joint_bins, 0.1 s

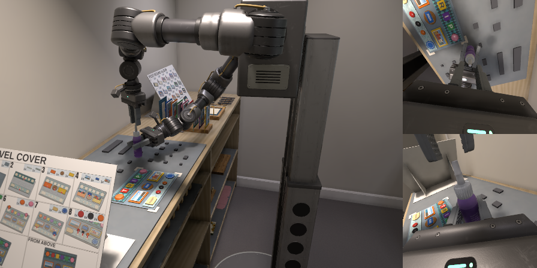R joints 33 25 -81 82 18 3 -138, 552 3 968, 61 78 -14, 79 -62 1, 32. L joints 93 -6 -112 73 -70 9 42, 538 -14 1067, 0 0 -100, 79 -62 0, 26. Torso joints 931. Base. Camera 104 1049 1467, 14 -91 -38, -99 -15 0

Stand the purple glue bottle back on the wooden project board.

128 128 128 128 128 128 128 0 128 128 128 128 128 128 128 61 128 128 128 128
